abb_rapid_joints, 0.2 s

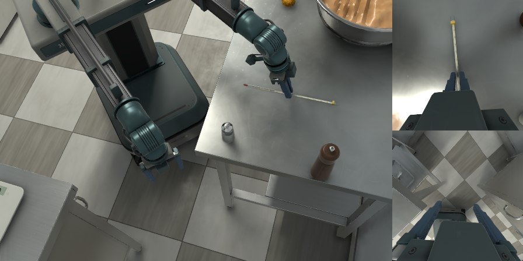R joints -6 139 113 0 -90 10, 701 -98 30, 0 0 -100, -6 -100 0, 80. L joints 13 69 107 -9 -75 33, 663 347 40, 21 20 -96, 70 -71 0, 10. Torso joints 580. Camera 1142 -79 1093, -43 10 -90, 46 88 -12
T_ROB_R: MoveAbsJ [-6.3,138.8,113.4,-0.1,-89.7,9.8], vmax, fine, tool0;
T_ROB_R: g_MoveTo 80.0;
T_ROB_L: MoveAbsJ [12.8,69.1,106.7,-9.1,-75.4,32.8], vmax, fine, tool0;
T_ROB_L: g_MoveTo 9.5;
Set_torso [579.6];

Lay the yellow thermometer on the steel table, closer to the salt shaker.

T_ROB_L: MoveAbsJ [10.0,61.4,98.7,-9.8,-75.9,35.6], vmax, fine, tool0;
T_ROB_L: g_MoveTo 6.9;
